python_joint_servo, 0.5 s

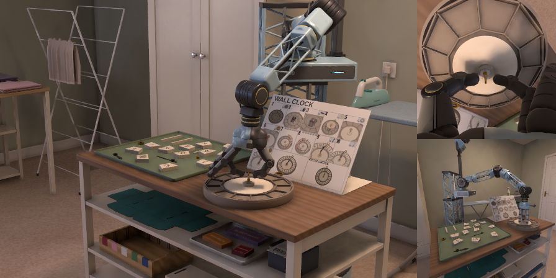R joints -2 72 -45 73 52 56 50, 813 -321 63, -1 -3 -100, -21 -98 3, 27, tips 0 -27 157, 30 122 159, 0 24 160, -30 124 157. Torso joints 628. Base. Camera 2711 -592 708, -96 7 -26, 7 100 0
arm.servo_j([-0.028, 1.261, -0.792, 1.267, 0.912, 0.976, 0.881])
arm.gripper.move(0.027)
arm.move_thumb(0.000, -0.027, 0.157)
arm.move_index(0.030, 0.122, 0.159)
arm.move_middle(0.000, 0.024, 0.160)
arm.move_ring(-0.030, 0.124, 0.157)
torso.move(0.628)
base.move(0.000, 0.000, 0.000)

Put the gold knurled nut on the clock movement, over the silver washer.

arm.servo_j([-0.025, 1.183, -0.815, 1.388, 0.915, 0.963, 0.777])
arm.move_thumb(0.000, -0.026, 0.157)
arm.move_index(0.030, 0.124, 0.157)
